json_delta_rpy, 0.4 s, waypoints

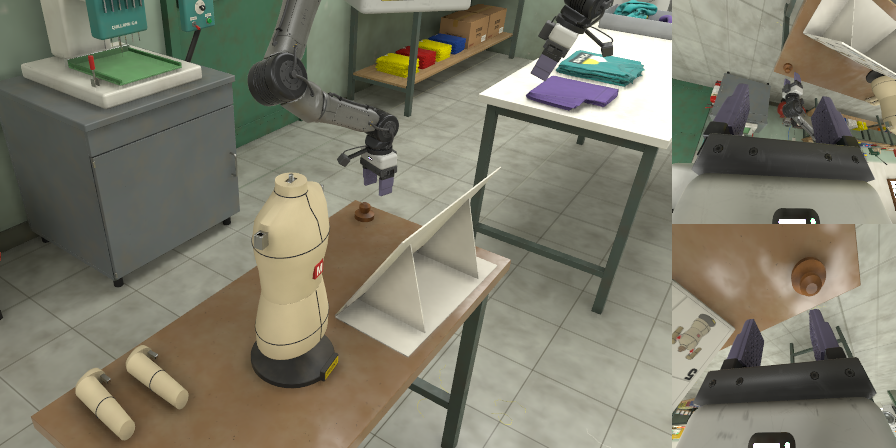R 199 -118 121, 0 4 -100, -96 -27 -1, 58. L 358 204 468, -21 -27 -94, 76 -65 2, 78. Base. Camera 1520 -664 877, -81 26 -53, 29 96 3

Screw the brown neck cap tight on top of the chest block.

{"right": {"position": {"x": -36.9, "y": -17.3, "z": -55.6}, "rotation": {"roll": -2.5, "pitch": -0.4, "yaw": -0.4}}, "left": {"position": {"x": -0.2, "y": 0.1, "z": 0.0}, "rotation": {"roll": 0.0, "pitch": -0.1, "yaw": 0.0}}, "base": {"forward": 0.0, "left": -0.1, "turn_left": 0.0}}
